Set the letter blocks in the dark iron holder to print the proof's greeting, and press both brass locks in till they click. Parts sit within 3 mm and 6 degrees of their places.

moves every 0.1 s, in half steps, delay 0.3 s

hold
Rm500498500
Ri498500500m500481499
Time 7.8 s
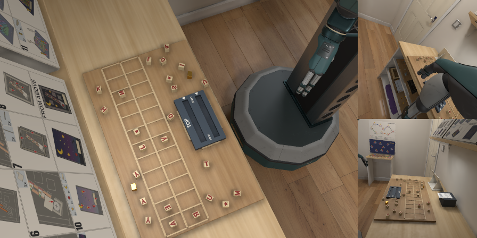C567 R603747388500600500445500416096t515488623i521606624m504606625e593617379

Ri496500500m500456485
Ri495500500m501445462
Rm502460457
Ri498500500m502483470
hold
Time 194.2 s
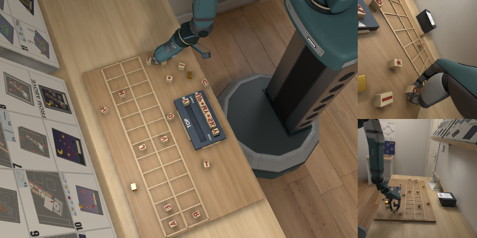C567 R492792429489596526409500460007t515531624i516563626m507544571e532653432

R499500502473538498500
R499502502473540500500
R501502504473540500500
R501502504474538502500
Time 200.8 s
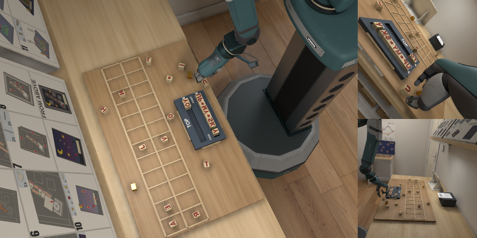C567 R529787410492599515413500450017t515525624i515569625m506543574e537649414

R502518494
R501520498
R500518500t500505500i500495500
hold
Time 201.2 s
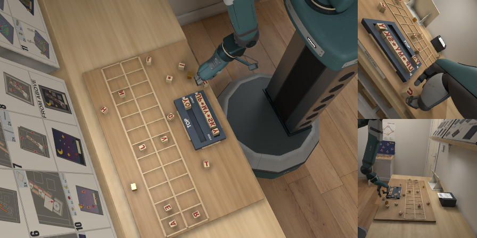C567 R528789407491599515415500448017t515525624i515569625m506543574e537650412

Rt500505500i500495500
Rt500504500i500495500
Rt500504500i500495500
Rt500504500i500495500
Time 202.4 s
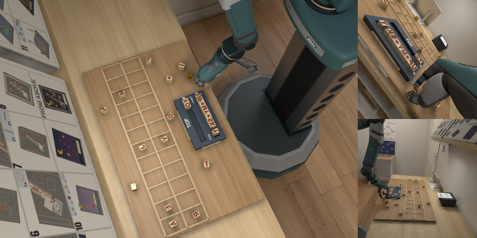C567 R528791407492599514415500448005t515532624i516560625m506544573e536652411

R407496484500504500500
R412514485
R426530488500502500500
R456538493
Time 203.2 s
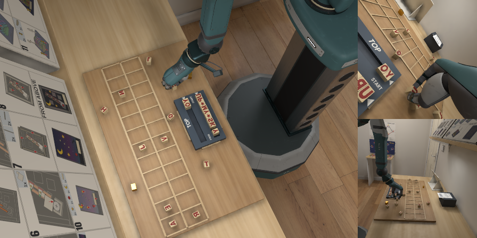C567 R501789402493599515413501451005t515532624i516560625m506544571e537649415

R499502502480530492500
R499502504472542489500
R499502504468550490500
R501502504463552493500
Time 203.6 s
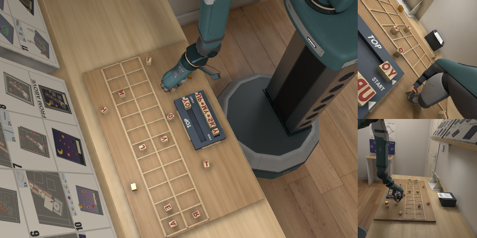C567 R500792402494599512411500455005t515532624i516560625m506544571e535652414

R501502504461552496500
R501504504460552500500
R503504505459550504500
R505504506457548510500
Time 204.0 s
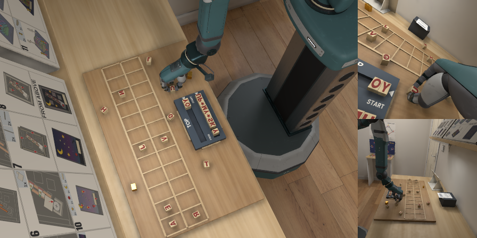C567 R500793401501599489401500488005t515532624i516560625m506544571e534653416

R505506506456544514500
R505506506460536515500
R503506503466528515500
R504504501478516510500t500501500i500499500
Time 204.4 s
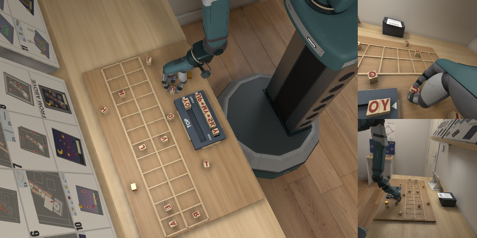C567 R500793401489591460403500526005t515532624i516560625m506544571e532659417

R502502501t500499500i500501500
Rt500497500i500503500
Rt500495500i500506500
Rt500492500i499509500m500500502
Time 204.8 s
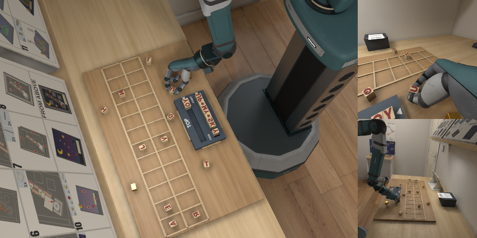C567 R500794401472577443411500545006t515532624i515560626m506544571e529668417

Rt500495500
Rm500500502
Ri500501500m500500502
hold
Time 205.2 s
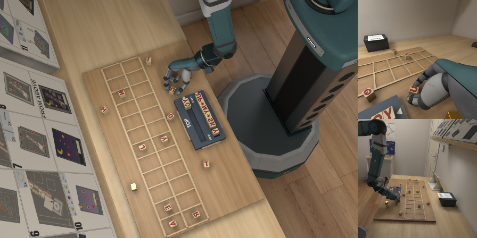C567 R500794401471577443411500545013t515527624i515566626m506544571e529668417

R500498500t500498500i500501500
R498484499505496497500
R496472499514490494500
R495474496529476488500
R495486494543462484500
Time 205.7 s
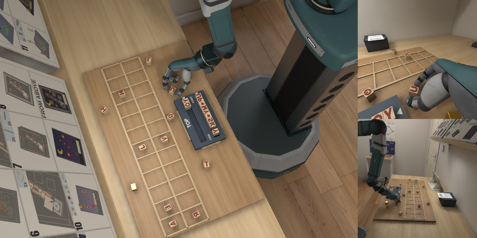C567 R500793401472577443411500545019t515523624i515570626m506544574e529668417

R494490492548454486500
R494490492547448489500
R496492492545446495500
R499494491542444498500
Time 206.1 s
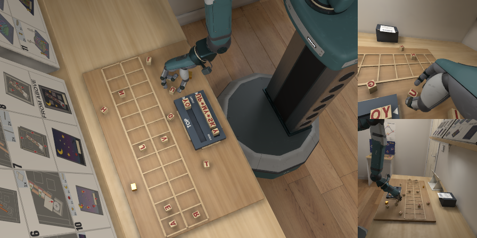C567 R500789401489591460403499526020t515522624i515571626m506544574e533657418

R499494491541442504500
R500494492539442508500
R504496493538442514500
R504496493536442518500
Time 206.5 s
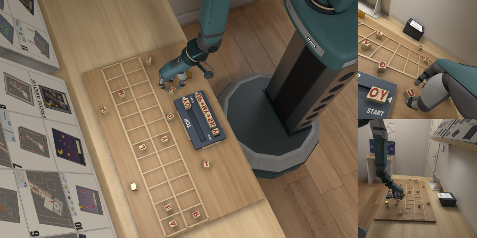C567 R500788401501600491401500485020t515522624i515571626m506544574e536649416

R506498494535444521500
R506498494536446526500
R508498496534448532500
R509500497531452535500
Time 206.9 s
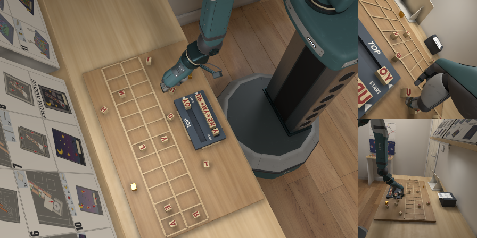C567 R500787400488598518417500445020t515522624i515571626m506544574e538648414

R509506499525462533500
R506508500518474529500
R504504499510486516500
hold
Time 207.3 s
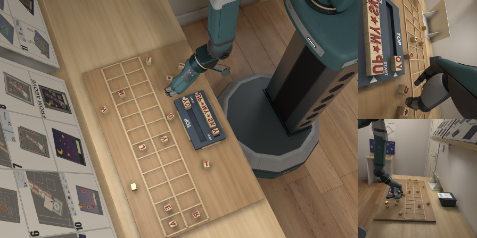C567 R500787400457585530443500418020t515522624i515571626m506544574e537651410

R500500500
R499500502500500500500
hold
R500502500499500502500
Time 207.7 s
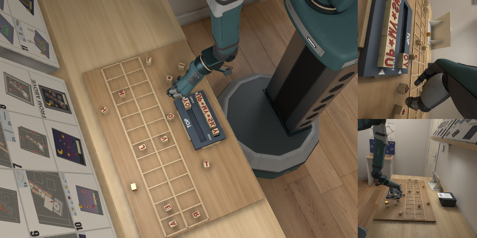C567 R501787400446578531450500413020t515522624i515571626m506544574e536655408

R501512498501498504500
R503522499504494508500
R502526501
R502522501t500505500i500494500
hold
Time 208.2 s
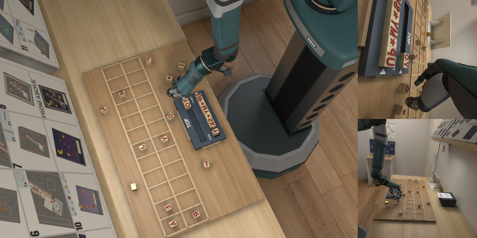C567 R501788400445577531451500413020t515522624i515571626m506544574e535657408

Ri500494499
R498500499t500504500i500494499
Ri500495500
R500500500t500503500
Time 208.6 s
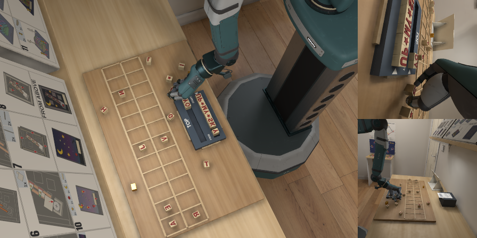C567 R501792400442576531453500412015t515526624i515567626m506544574e534662407

Rt500499500i500501500
Rt500502500i500499499m500500499
Rm500500497
Rt500503500i500497500
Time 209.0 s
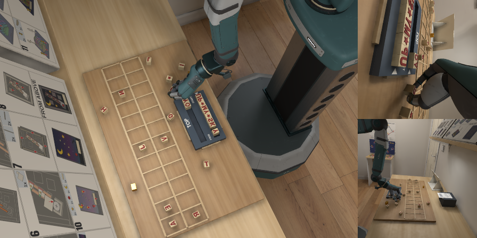C567 R501792400442576531453500412009t515529624i515562626m506544574e534662407

R500500500499502497500m500500497
R498500499495508490500
R496500499489516482500t501503499i501497499
R496498501483524474500
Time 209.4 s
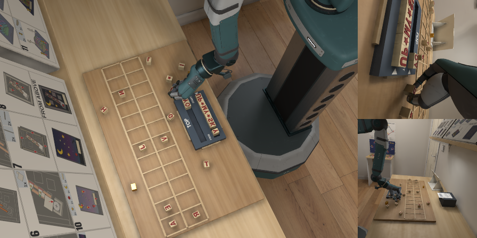C567 R501792400442576531453500412009t515529625i515562625m506544572e534662407

R496496501480530471500
R496498501477532472500
R496498501477534474500
R496498501476536476500
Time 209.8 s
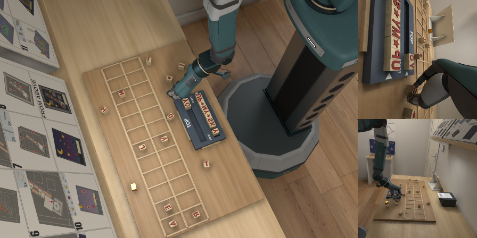C567 R501793400455584530443499418009t515529624i516561625m506544570e535658409

R496498501477538480500
R497498501476538482500
R497498501476538484500
R497500503475540486500
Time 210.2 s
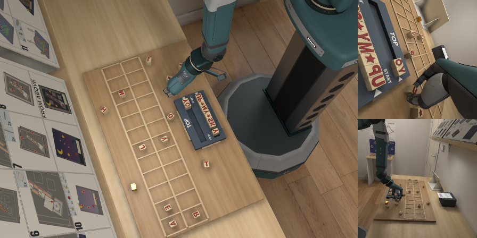C567 R501793400480595523424500435009t515529624i516561625m506544570e536653411

R497500503474540490500
R497500503473540492500
R499502504475538494500
R501502504474538496500
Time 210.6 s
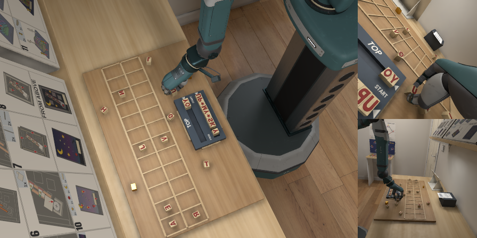C567 R501792399497600508409500459009t515529624i516561625m506544570e536652413

R501502504472538496500
R501502504475534499500
R501498503479526500500
R502480501
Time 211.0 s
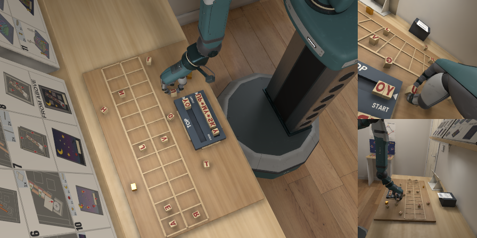C567 R501793399501599488401500488009t515529624i516561625m506544570e535653415

R506462494502496501500
R520456469513476500500
R538464445518462502500
R548478431518454502500
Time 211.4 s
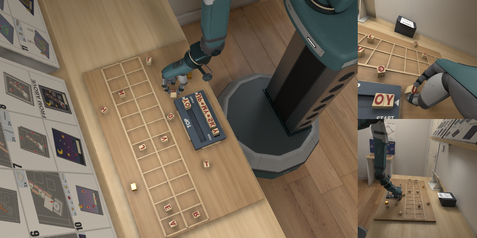C567 R501791399499596474400500507009t515529624i516561625m506544570e535653416

R551492430518454502500
R542502440514462502500
R533508456510472503500
R518508474
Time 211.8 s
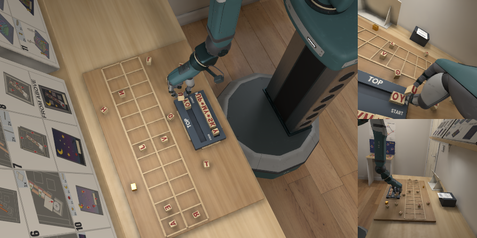C567 R508784390503599485402500483009t515529624i516561625m506544570e541644409

R507504490500496500500
hold
hold
hold
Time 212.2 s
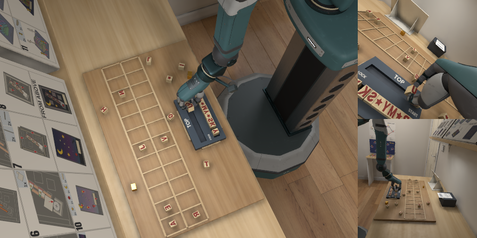C567 R515785381503600494407500462009t515529624i516561625m506544570e544645402

hold
R499506502496504499500
R499514502494508500500
R499516502
R499514502498502499500
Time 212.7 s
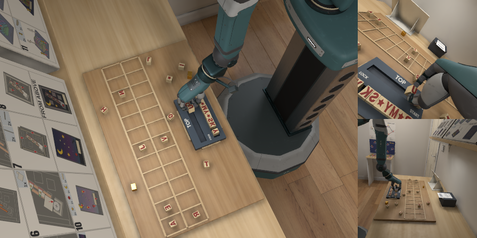C567 R515785381503600493407500462009t515529624i516561625m506544570e544645402

R500510500
R500506500
R500506500
R500508500
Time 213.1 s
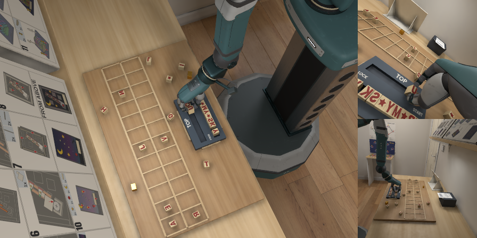C567 R515788381503599490406499466009t515529624i516561625m506544570e543648401

R499508502
R499508502
R498506506500500500500
R498504508502500501500
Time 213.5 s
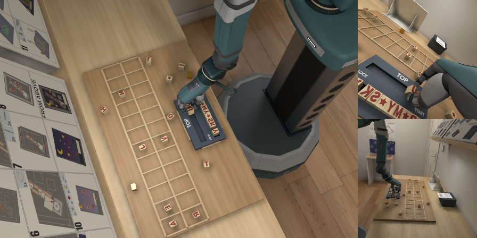C567 R515789381503599490406499466009t515529624i516561625m506544570e542650401

hold
R499500504t501502500
R499500502t500501500i500499500
Rt500499500i500501500
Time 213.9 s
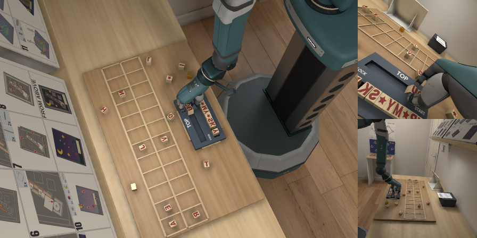C567 R514791382503600491406499466009t515529624i516561625m506544570e541651401

Rt500497500i500503500
Rt500495500i500505500
hold
Rt500498500i500504500m500500502
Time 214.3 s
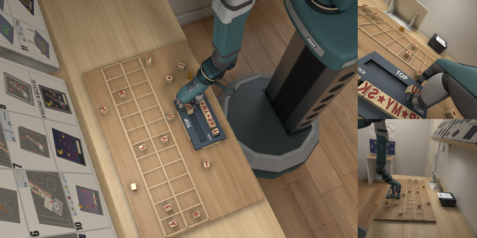C567 R514791382503600491406499466010t515529625i516562626m506544570e541651402

Ri499503500
Rm500500502
Rm500500502
hold
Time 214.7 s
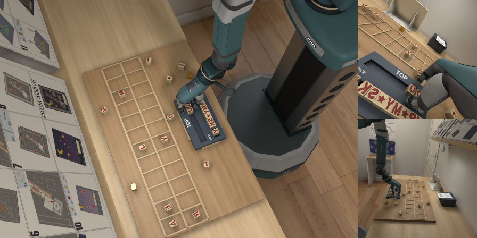C567 R514791382503600491406499466016t515524624i516567626m506544571e541651402

hold
R499482502504496501500
R496468505507490504500
R488472519517480507500
R478484537526470512500
R473490548531466516500
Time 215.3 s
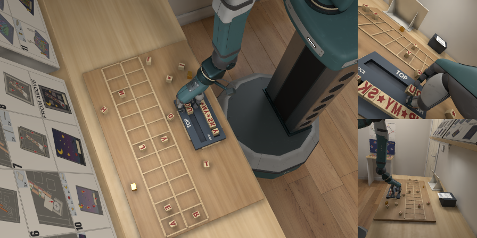C567 R514789382502600492406499465017t515524624i515569626m507544574e542649402

R472490550531464520500
R476494551531464522500
R475500553530466524500
R476506551529470528500
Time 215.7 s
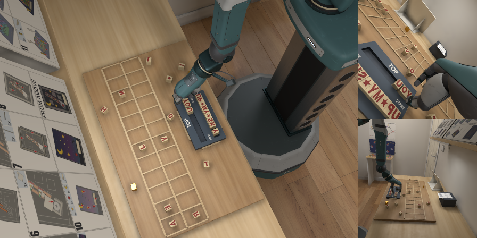C567 R510785390494599509415499447017t515524624i515569626m507544574e542645407

R478508552528472532500
R481510548529474534500
R481510542527476534500
R486514533521484527500
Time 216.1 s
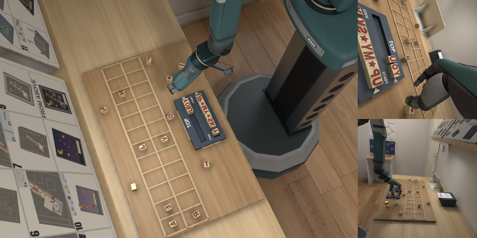C567 R504784401471592526431499428017t515524624i515569626m507544574e539647412

R491514522513490519500
R496510513507496511500
hold
hold
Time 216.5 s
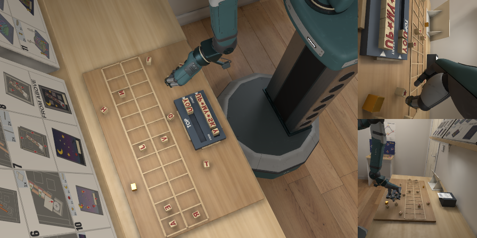C567 R499786410447577536444500417017t515524624i515569626m507544574e534656415

hold
R501512498501500498500
R501524496
R499528497
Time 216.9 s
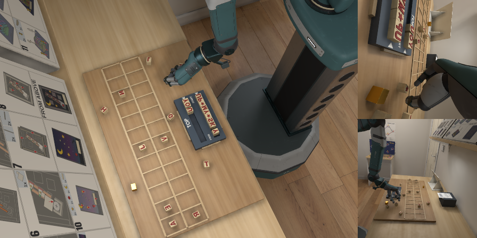C567 R498787411442573537446500416017t515524624i515569626m507544574e532659415

R499522497t500506500i500494500
R500512500
R500504500t500505500i500494500
Rt500505500i501494500
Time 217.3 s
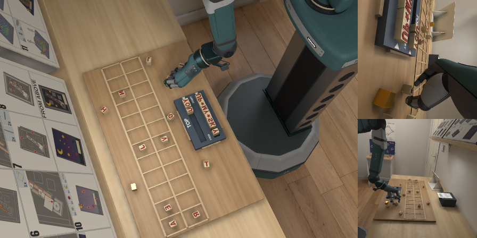C567 R498791411443573537446500416017t515524624i515569626m507544574e531662415

Ri501494500
Rt500505500i501494500
Rt500503499i500496499
Rm500500498
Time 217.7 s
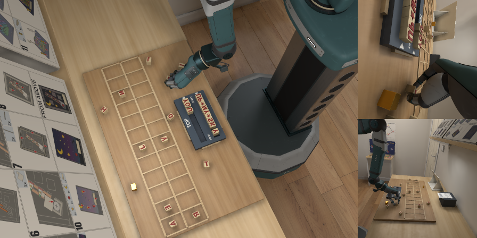C567 R498793411443573537446500416008t515531625i515562626m507544574e531664415

Rt500502499
Rm500500497
R500502500499502497500
R498500499491510487500
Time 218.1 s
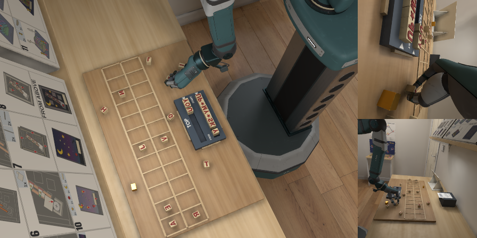C567 R498793411443573537446500416006t515531625i516560626m507544573e531664415

R496498499482520476500
R494496500476530470500
R494496500472536468500
R494496500470542470500
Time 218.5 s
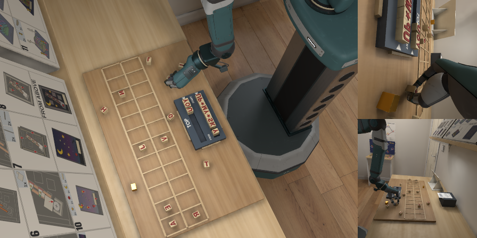C567 R498793411450579536442500419006t515531625i516559626m507544571e531663415

R493498502468546473500
R495498503467546477500
R497500503468548482500
R497500503467548486500
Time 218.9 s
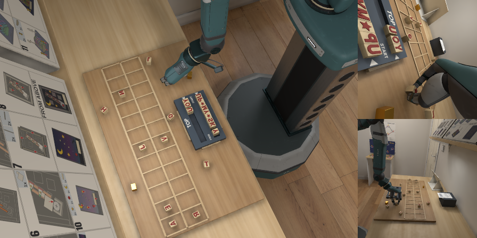C567 R498793411478594527421500438006t515531625i516559626m507544571e533655418

R497500503468550488500
R498502506467550492500
R500502506466550496500
R501502504465548498500
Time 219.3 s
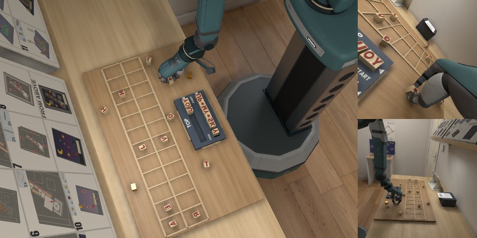C567 R498793410497600507405500470006t515531625i516559626m507544571e533653420

R501504504464548501500
R502504507463548505500
R502504507462546509500
R505506506460542513500
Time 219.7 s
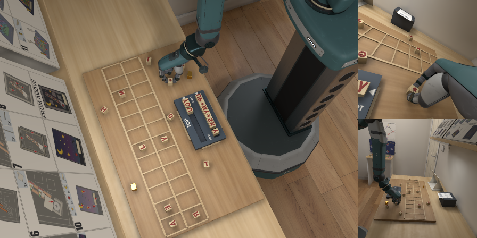C567 R498794410499598482400500506006t515531625i516559626m507544571e532654422

R505506504459540517500
R505506504463534518500
R505506504470526516500i500499499
R503504503482514511500t500501500i500499500
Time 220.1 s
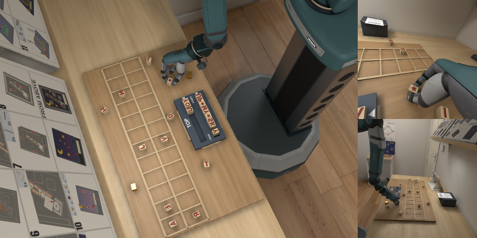C567 R498794410482588457408500539006t515531625i516559626m507544571e530660424

Rt500499500i500501500
Rt500496500i500503500
R500500500500500500500t500494500i499505500
Rt500492500i499510500m500500502
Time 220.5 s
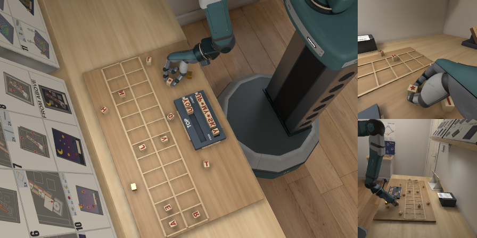C567 R498795411466577446415500553006t515531625i516560626m507544571e527669424

Rt500496500
Ri500505500
Ri500501500m500500502
Rt500501500
